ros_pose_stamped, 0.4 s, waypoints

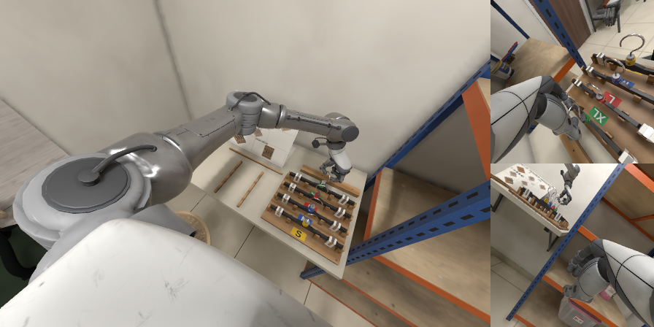R 98 -329 812, 49 5 -87, 87 7 50, 26, tips 15 30 134, 25 71 135, 6 72 136, -11 72 131. L 656 -31 1000, 6 14 -99, 31 94 15, 6, tips 17 -34 122, 19 -67 123, 7 -47 79, -11 -43 71. Base. Head 33 51. Camera 118 40 1594, 53 34 -78, 55 -84 0
right_pose: {position: {x: 0.0982, y: -0.3295, z: 0.8116}, orientation: {x: 0.655, y: 0.711, z: 0.191, w: 0.171}}
right_gripper: {position: 0.0256}
right_thumb: {thumb_x: 0.0151, thumb_y: 0.0296, thumb_z: 0.1341}
right_index: {index_x: 0.0251, index_y: 0.0712, index_z: 0.1353}
right_middle: {middle_x: 0.0065, middle_y: 0.0716, middle_z: 0.1355}
right_ring: {ring_x: -0.0111, ring_y: 0.0721, ring_z: 0.1312}
left_pose: {position: {x: 0.6558, y: -0.0309, z: 0.9999}, orientation: {x: 0.161, y: 0.984, z: 0.075, w: 0.017}}
left_gripper: {position: 0.0064}
left_thumb: {thumb_x: 0.0170, thumb_y: -0.0344, thumb_z: 0.1223}
left_index: {index_x: 0.0186, index_y: -0.0669, index_z: 0.1234}
left_middle: {middle_x: 0.0072, middle_y: -0.0470, middle_z: 0.0794}
left_ring: {ring_x: -0.0109, ring_y: -0.0432, ring_z: 0.0710}
base: {forward: 0.0000, left: 0.0000, turn_left: 0.000}
head: {pan: 0.577, tilt: 0.888}

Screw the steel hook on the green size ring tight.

right_pose: {position: {x: 0.0981, y: -0.3299, z: 0.8115}, orientation: {x: 0.655, y: 0.711, z: 0.191, w: 0.171}}
right_gripper: {position: 0.0257}
right_thumb: {thumb_x: 0.0153, thumb_y: 0.0301, thumb_z: 0.1342}
left_pose: {position: {x: 0.6544, y: -0.0343, z: 1.0008}, orientation: {x: 0.463, y: 0.883, z: 0.067, w: 0.035}}
left_gripper: {position: 0.0063}
left_thumb: {thumb_x: 0.0164, thumb_y: -0.0347, thumb_z: 0.1222}
left_index: {index_x: 0.0185, index_y: -0.0671, index_z: 0.1233}
left_middle: {middle_x: 0.0071, middle_y: -0.0471, middle_z: 0.0793}
left_ring: {ring_x: -0.0109, ring_y: -0.0435, ring_z: 0.0706}
base: {forward: -0.0001, left: -0.0001, turn_left: 0.000}
